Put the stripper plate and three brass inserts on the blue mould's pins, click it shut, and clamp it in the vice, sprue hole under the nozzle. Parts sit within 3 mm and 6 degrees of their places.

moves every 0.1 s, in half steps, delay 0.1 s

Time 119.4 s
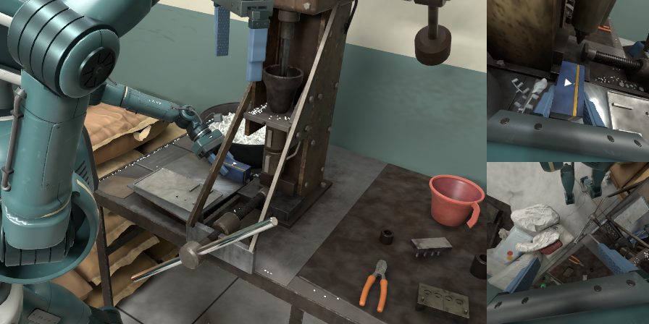C530 R500555418500600500459500591110e457537369 L502684560568558455445500416045e398624563

hold
hold
hold
hold
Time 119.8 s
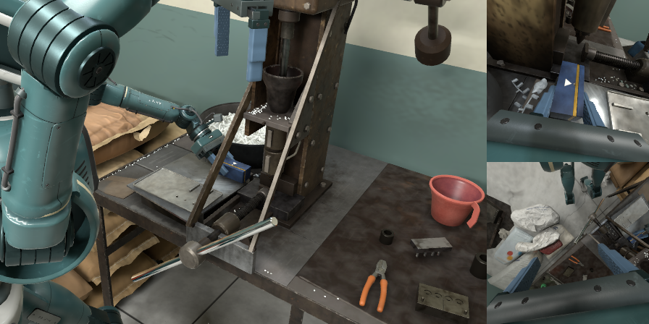C530 R500555418500600500459500591110e457537369 L502684560568558455445500416045e398624563

hold
hold
hold
hold
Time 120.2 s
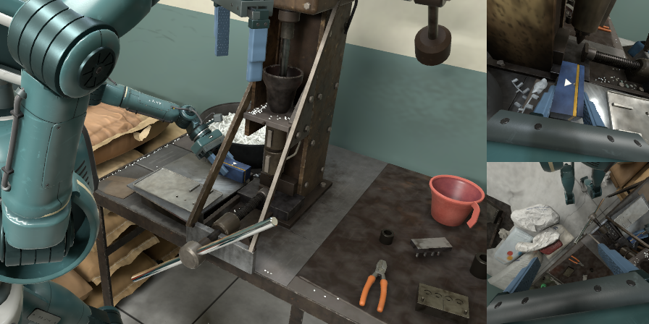C530 R500555418500600500459500591110e457537369 L502684560568558455445500416045e398624563

hold
hold
hold
hold
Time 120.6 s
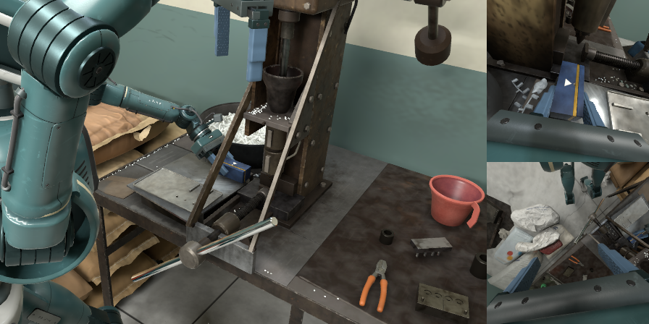C530 R500555418500600500459500591110e457537369 L502684560568558455445500416045e398624563

hold
hold
hold
hold
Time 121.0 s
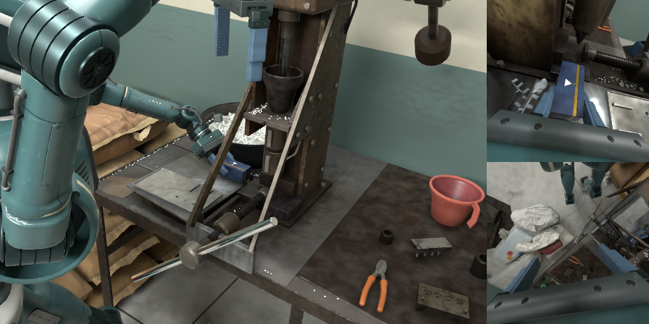C530 R500555418500600500459500591110e457537369 L502684560568558455445500416045e398624563

hold
hold
hold
hold
